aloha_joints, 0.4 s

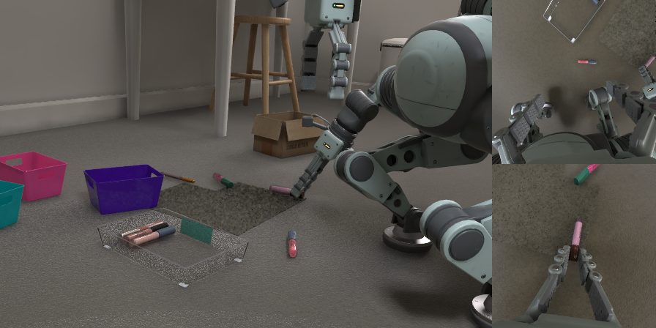R joints -26 17 -1 76 -12 -28 64, 303 -415 30, 41 -28 -86, -66 -75 -7, 18. L joints 33 6 -67 95 33 -101 70, 400 -79 295, 0 0 -100, 0 -100 0, 116. Torso joints 22. Camera 693 707 391, -21 -94 -25, -98 21 5
[0.573, 0.106, -1.170, 1.651, 0.576, -1.769, 1.221, 1.00, -0.450, 0.301, -0.010, 1.332, -0.217, -0.492, 1.110, 0.16, 0.022]

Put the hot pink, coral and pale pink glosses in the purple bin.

[0.573, 0.106, -1.170, 1.651, 0.576, -1.769, 1.221, 1.00, -0.551, 0.368, -0.014, 1.561, -0.153, -0.627, 1.118, 0.07, 0.021]
